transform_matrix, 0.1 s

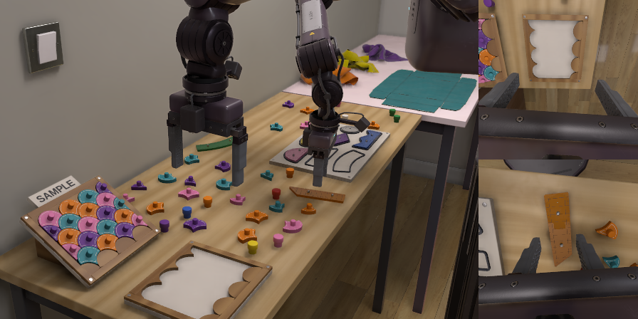R 296 5 52, 0 0 -100, 12 99 0, 50. L 463 410 235, 0 0 -100, -93 36 0, 110. Base. Camera 251 1197 609, 18 -90 -40, -98 -20 1
right matrix: -0.993 0.119 0.003 0.296 0.119 0.993 -0.002 0.005 -0.003 -0.002 -1.000 0.052; gripper: 0.050
left matrix: -0.363 -0.932 0.000 0.463 -0.932 0.363 -0.004 0.410 0.003 -0.001 -1.000 0.235; gripper: 0.110
base: 0.000 0.000 0.000

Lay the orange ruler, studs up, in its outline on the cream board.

right matrix: -0.994 0.108 0.000 0.297 0.108 0.994 -0.004 0.010 0.000 -0.004 -1.000 0.048
left matrix: -0.364 -0.932 0.001 0.463 -0.931 0.364 -0.003 0.410 0.003 -0.002 -1.000 0.235
